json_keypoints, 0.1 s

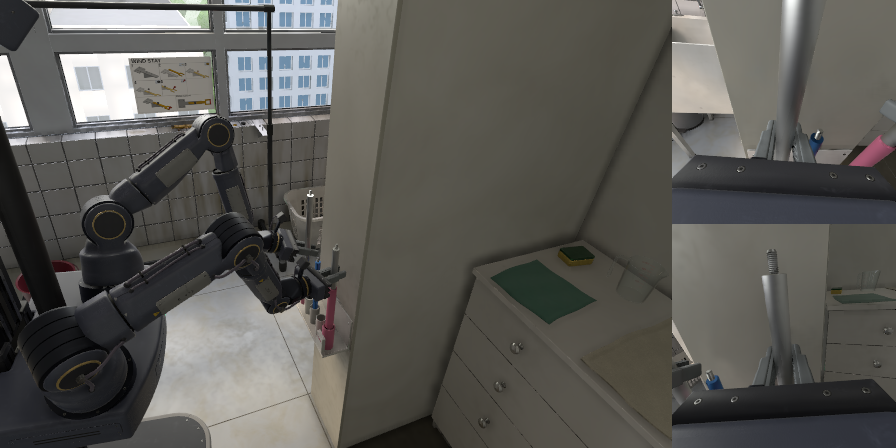R 649 154 899, 90 42 -9, 42 -91 0, 19. L 603 303 872, 92 8 -38, 9 -100 0, 19. Base. Camera 344 -795 1715, 24 80 -55, 97 -24 7
{"right": {"points": [540.4, 103.8, 909.2, 640.6, 171.7, 898.8, 657.0, 136.4, 898.9]}, "left": {"points": [492.5, 293.7, 917.5, 604.8, 284.1, 872.0, 601.4, 322.9, 872.0]}, "base": [0.0, 0.0, 0.000]}

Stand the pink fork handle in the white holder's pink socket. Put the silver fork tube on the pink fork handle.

{"right": {"points": [540.2, 103.3, 886.6, 642.6, 166.7, 876.4, 654.8, 140.4, 876.4]}, "left": {"points": [481.4, 282.5, 964.7, 593.4, 274.7, 919.6, 591.2, 306.1, 919.6]}, "base": [0.0, 0.2, -0.001]}
